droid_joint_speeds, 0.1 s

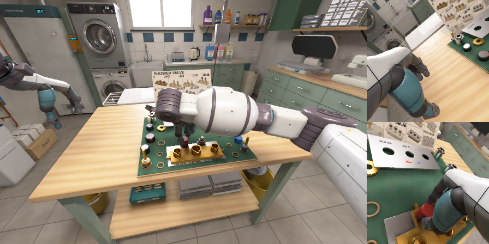R joints 110 35 -80 114 50 -115 113, 714 -107 75, 0 0 -100, 71 -71 0, 16, tips 17 32 153, 24 81 155, 9 56 79. L joints 97 61 -41 113 69 -89 32, 721 317 237, 1 0 -100, -98 18 -1, 75, tips 21 -11 154, 30 -105 155, 6 -106 154. Torso joints 392. Base. Head -10 33. Camera 237 -17 483, 83 -14 -54, -17 -99 0

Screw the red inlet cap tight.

[0.03, 0.00, -0.03, -0.03, 0.06, -0.01, 0.09, 1.00, 0.000, 0.000, 0.000, 0.000, 0.000, 0.000, 0.000, 0.000, 0.000, 0.01, -0.02, -0.01, 0.00, -0.01, -0.01, 0.01, 0.37, 0.000, 0.000, 0.000, 0.000, 0.000, 0.000, 0.000, 0.000, 0.000, 0.001, 0.000, 0.000, 0.00, 0.00, 0.00]
